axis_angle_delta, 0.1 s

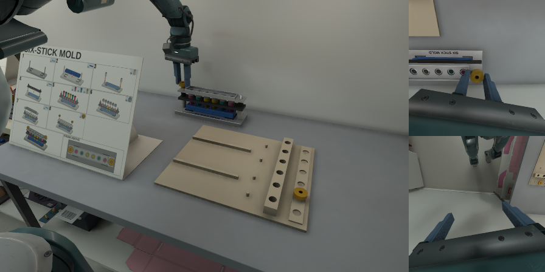R 317 -153 492, 0 0 -100, 0 100 0, 110. L 101 789 114, 0 0 -100, -85 52 0, 30. Base. Camera 246 -42 425, -7 84 -54, 100 8 0

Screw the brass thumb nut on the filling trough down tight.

right position: 0.0 0.0 0.0
left position: 0.0 0.0 0.0; rotation: 0.00 0.00 -1.00 7.6; gripper: 1.5
base: 0.0 0.0 0.0
